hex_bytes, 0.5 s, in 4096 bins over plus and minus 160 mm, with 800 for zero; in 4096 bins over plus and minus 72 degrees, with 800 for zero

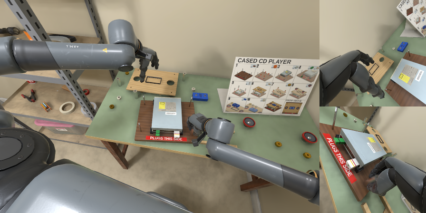R 161 615 321, 6 100 4, -36 -2 93, 13, tips 17 29 123, 25 61 124, 6 56 124, -14 43 56. L -48 403 491, -1 100 -1, -47 -1 -88, 89, tips 17 6 124, 28 -96 125, 6 -102 125, -13 -40 67. Base. Camera 1494, 0 80 60, 100 0 0

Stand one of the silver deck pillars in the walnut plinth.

7F87F47F3800800800B6B7FC77180F81087D8078008B580F7FF7F282D51E75CC517F88027937948037458037E98BF8018008E7800800800800800800800
